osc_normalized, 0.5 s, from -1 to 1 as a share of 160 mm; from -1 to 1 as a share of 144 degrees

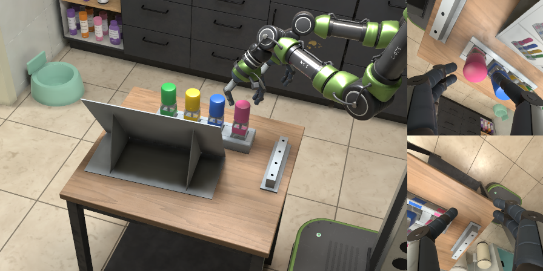R 438 -160 153, 0 0 -100, -82 -57 0, 61, tips 0 -39 145, 12 39 146, -12 39 146. L 505 14 191, -1 -4 -100, 87 49 -3, 62, tips 0 40 145, 12 -39 147, -12 -40 147. Base. Camera 271 1389 1299, 19 -71 -68, -96 -29 4

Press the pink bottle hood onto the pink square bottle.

[0.000, 0.000, 0.000, 0.000, 0.000, 0.000, 0.03, 0.000, 0.000, 0.000, 0.000, 0.000, 0.000, 0.000, 0.000, 0.000, -0.548, 0.248, 0.389, 0.010, -0.004, -0.004, 0.01, 0.000, -0.002, 0.006, 0.000, 0.000, 0.000, 0.000, 0.008, 0.002, 0.000, 0.000, 0.000]
